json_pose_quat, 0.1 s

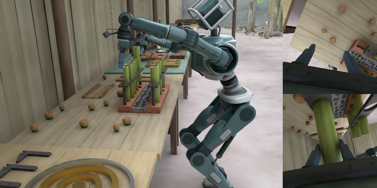R 489 -228 1013, 22 84 -49, -97 26 0, 47. L 584 379 1075, 18 -2 -98, 3 -100 2, 77. Base. Camera 546 1765 1350, -4 -95 -30, -100 5 -5
{"right": {"position": [0.489, -0.228, 1.013], "rotation": [0.401, -0.527, 0.684, 0.307], "gripper": 0.047}, "left": {"position": [0.584, 0.379, 1.075], "rotation": [0.009, 0.996, 0.014, 0.089], "gripper": 0.077}, "base": [0.000, 0.000, 0.000]}

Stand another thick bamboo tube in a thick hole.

{"right": {"position": [0.489, -0.227, 0.967], "rotation": [0.391, -0.529, 0.688, 0.306], "gripper": 0.037}, "left": {"position": [0.585, 0.379, 1.075], "rotation": [0.009, 0.996, 0.014, 0.088]}}
